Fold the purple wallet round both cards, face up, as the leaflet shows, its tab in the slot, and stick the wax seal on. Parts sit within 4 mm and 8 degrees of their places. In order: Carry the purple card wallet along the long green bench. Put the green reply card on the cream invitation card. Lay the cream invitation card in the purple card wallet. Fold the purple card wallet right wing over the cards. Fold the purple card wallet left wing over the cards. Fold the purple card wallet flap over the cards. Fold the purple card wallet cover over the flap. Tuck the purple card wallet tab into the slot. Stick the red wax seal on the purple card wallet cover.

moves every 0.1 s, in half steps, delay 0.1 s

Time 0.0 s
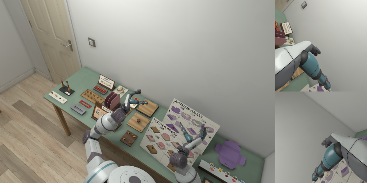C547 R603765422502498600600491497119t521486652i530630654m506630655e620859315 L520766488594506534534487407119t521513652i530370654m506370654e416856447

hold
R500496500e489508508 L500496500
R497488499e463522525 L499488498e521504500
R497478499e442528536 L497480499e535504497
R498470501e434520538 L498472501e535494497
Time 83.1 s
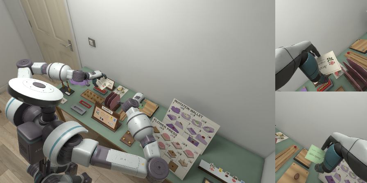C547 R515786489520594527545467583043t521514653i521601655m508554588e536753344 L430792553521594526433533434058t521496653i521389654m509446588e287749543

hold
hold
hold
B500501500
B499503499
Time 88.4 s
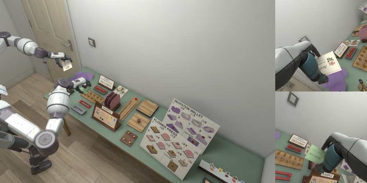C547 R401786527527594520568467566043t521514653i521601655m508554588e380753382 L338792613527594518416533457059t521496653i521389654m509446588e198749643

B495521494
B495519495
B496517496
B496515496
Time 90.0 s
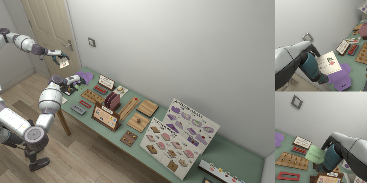C547 R388786534527594519570467563043t521514653i521601655m508554588e361753390 L328792623528594518415533460059t521496653i521389654m509446588e189749659

B499524495
B500527494
B500530493
B499532492
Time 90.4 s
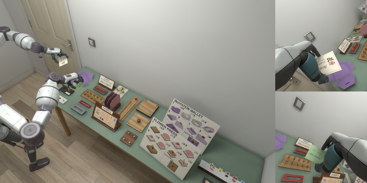C547 R383786540528594519571467562043t521514653i521601655m508554588e354753396 L324792630528594517414533461059t521496653i521389654m509446588e186749667

B499534492
B500536491
B500537491
B499537491
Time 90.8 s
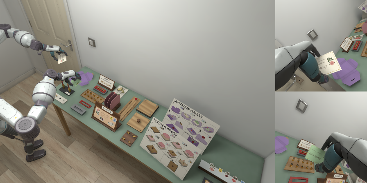C547 R375786549528594518573467560043t521514653i521601655m508554588e343753405 L319792640529594516413533463059t521496653i521389654m509446588e182749680

B499537491
B500537491
B500536492
B499534492
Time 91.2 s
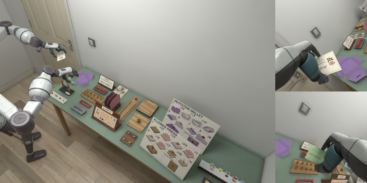C547 R368786558529594517574467558043t521514653i521601655m508554588e331753415 L314792651529594515412533466059t521496653i521389654m509446588e178749695

B499532492
B500529493
B500526494
B500523495
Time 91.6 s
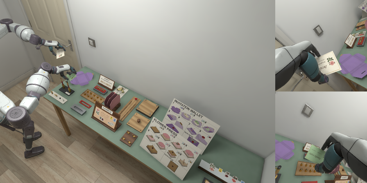C547 R361786566529594516575467557043t521514653i521601655m508554588e321753425 L310792660530594515411533468059t521496653i521389654m509446588e175749708

B499519495
B499515496
B500511498
B500506499
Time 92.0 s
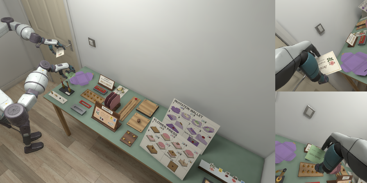C547 R358786571529594516576467556043t521514653i521601655m508554588e315753430 L307792665530594514411533469059t521496653i521389654m509446588e173749715

hold
hold
hold
hold
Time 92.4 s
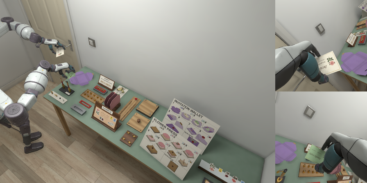C547 R358786571529594516576467556043t521514653i521601655m508554588e315753431 L307792665530594514411533469059t521496653i521389654m509446588e173749717

hold
hold
R500498500 L500498500
R501496498e502506501 L500496500e501506503
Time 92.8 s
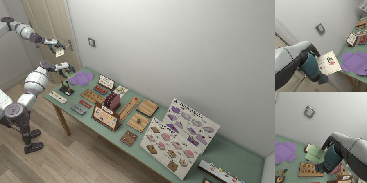C547 R358786571529594516576467556043t521514653i521601655m508554588e315753431 L307792666530594514411533469059t521496653i521389654m509446588e173749717

Re506514501 Le503514504
R500498500e508520502 Le503520506
Re510522503 L500494500e505522507
Re512526504 Le507526508
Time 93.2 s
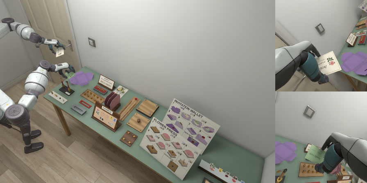C547 R358786571529594516576467556043t521514653i521601655m508554588e316755431 L307792666530594514411533469059t521496653i521389654m509446588e173751717

R499498502e513532505 L500498500e508530506
Re512532506 Le508532506
Re512532506 Le508530506
Re512534506 L500500500e508530506
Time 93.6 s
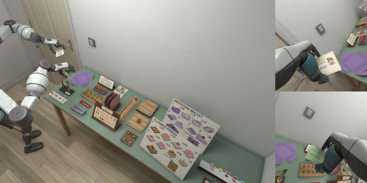C547 R358786571529594516576467556043t521514653i521601655m508554588e318762432 L307792665530594514411533469059t521496653i521389654m509446588e174758719

R500500500e512532506 L500500500e509530505
Re512530506 L500500500e509530505
Re510526507 Le509526505
R500500500e508522506 L500500500e507522504
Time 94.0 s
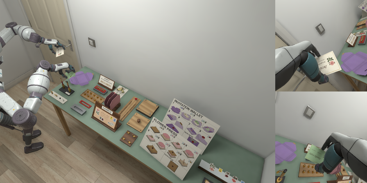C547 R358786571529594516576467556043t521514653i521601655m508554588e321769434 L307792666530594514411533469059t521496653i521389654m509446588e176764720

Re506516505 L500500500e506516501
R500504500 Le501512503
L500502500
L500502500
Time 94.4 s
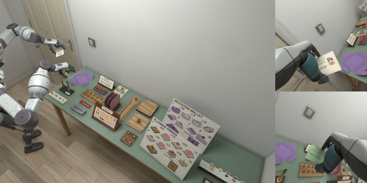C547 R358786571529594516576467556043t521514653i521601655m508554588e322773435 L307792666530594514411533469059t521496653i521389654m509446588e177768721

R500500500
hold
hold
L503502495502504501500
L507504490501508503500
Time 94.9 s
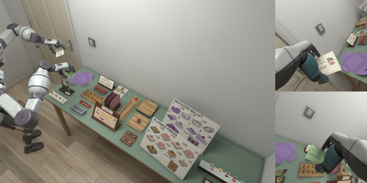C547 R358786571529594516576467556043t521514653i521601655m508554588e322773435 L307792666530594514411533469059t521496653i521389654m509446588e177768721

L514504482503514504500
L517506475503520506500
L522506466505526507500
L528508460505532507500
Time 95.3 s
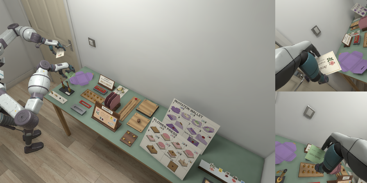C547 R358786571529594516576467556043t521514653i521601655m508554588e322773435 L310793662528595513407531479059t521496653i521389654m509446588e181768721

L528510458504534509500
L528510458504534509500
L528508456506534510500
L528508458506534510500e545492496
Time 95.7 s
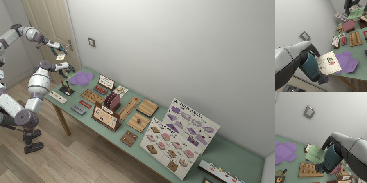C547 R358786571529594516576467556043t521514653i521601655m508554588e322773435 L316795653525596511403525504059t521496653i521389654m509446588e189769720

L528510458504534509500e547488493
L528508458505534507500
L529512461505534507500
L530514464506534505500
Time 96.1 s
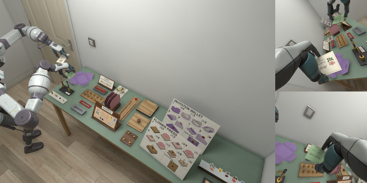C547 R358786571529594516576467556043t521514653i521601655m508554588e322773435 L322797643521597509406517530059t521496653i521389654m509446588e199767719

L529516466504534505500
L527520469504534505500
L528522472505534503500
L528522472506534501500
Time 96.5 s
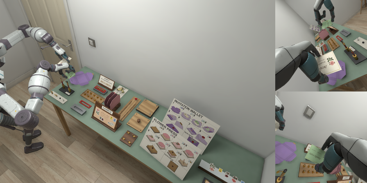C547 R358786571529594516576467556043t521514653i521601655m508554588e322773435 L328800636519598508417512554059t521496653i521389654m509446588e210768716

L529522470505536503500e543506486
L529522470505536503500e547504484
L528520472505534503500
L528522472505534503500
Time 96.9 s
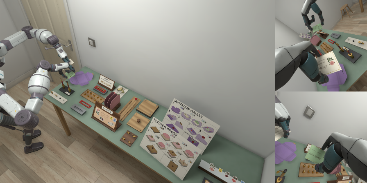C547 R358786571529594516576467556043t521514653i521601655m508554588e322773435 L335805629520598508434507575059t521496653i521389654m509446588e220770713

L528524476504534500500
L528528481506534501500
L528528485505534503500
L527530487505536503500e544512476
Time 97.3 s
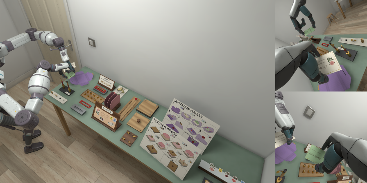C547 R358786571529594516576467556043t521514653i521601655m508554588e322773435 L341811624520598507455503589059t521496653i521389654m509446588e230774708

L527534492508536502500
L526534493508534502500
L525534495506534501500
L525534495506534501500
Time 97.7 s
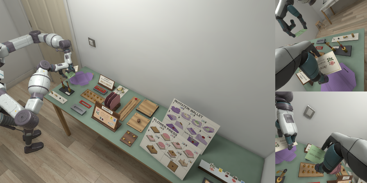C547 R358786571529594516576467556043t521514653i521601655m508554588e322773435 L346818622520598506481498598059t521496653i521389654m509446588e240777702

L525534495508534502500
L525534495508534502500
L525534500507534504500e545500465
L521536502508534506500
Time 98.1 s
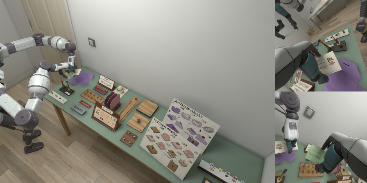C547 R358786571529594516576467556043t521514653i521601655m508554588e322773435 L352825621521598505507493600059t521496653i521389654m509446588e250781695

L518536509507532508500
L515538515507532513500
L512538520508532515500
L509538521508530515500
